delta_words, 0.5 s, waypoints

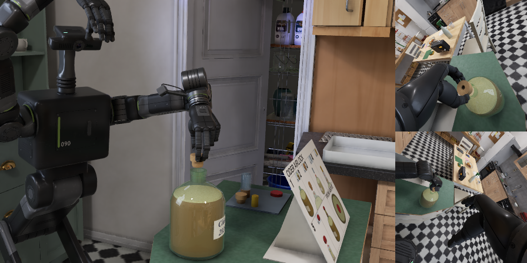R -279 27 1361, 0 100 0, 68 0 -73, 96, tips 15 -12 123, 21 106 124, 4 106 125, -13 107 122, -28 104 102. L 10 341 1272, 0 100 0, -28 0 96, 34, tips 16 -20 124, 24 -70 126, 6 -69 125, -10 -43 56, -22 -42 51. Base. Camera 627, 1 21 98, 100 -2 0

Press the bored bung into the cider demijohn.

R right 1 tipaway 0 L right 2 down 29 away 1 tipaway 0 close 15t500485497i499508499m500507498r500500500l500500500 B500500500
